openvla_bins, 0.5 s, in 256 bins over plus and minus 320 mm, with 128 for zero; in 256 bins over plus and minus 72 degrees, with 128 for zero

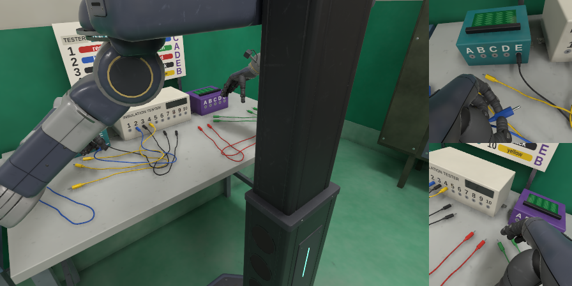R 78 -197 1097, -27 94 22, -68 -34 65, 96, tips 15 -12 123, 21 106 124, 4 106 125, -13 107 122, -28 104 102. L -386 27 889, 40 63 66, 83 5 -56, 0, tips 19 -35 106, 19 -56 107, 6 -45 62, -11 -43 56, -22 -42 51. Base. Camera 532, -3 -87 -50

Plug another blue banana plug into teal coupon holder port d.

128 128 128 128 128 128 255 128 128 128 128 128 128 128 128 128 128 128 128 128 128 128 117 122 143 124 66 86 0 128 128 128 128 128 128 128 128 128 128 128 128 128 128 128 128 128 128
